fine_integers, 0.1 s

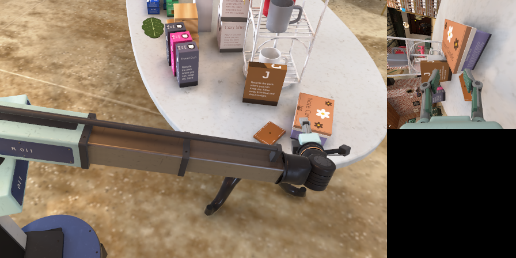R 963 -13 95, 35 87 -34, 4 -37 -93, 53. Base. Camera 474 -583 834, 15 65 -74, 98 -22 1
96275,-1272,9526,-19223,1937,-3764,5278,0,0,0

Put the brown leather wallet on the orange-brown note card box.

95396,-154,9226,-20988,656,-3436,5782,-6,7,-1
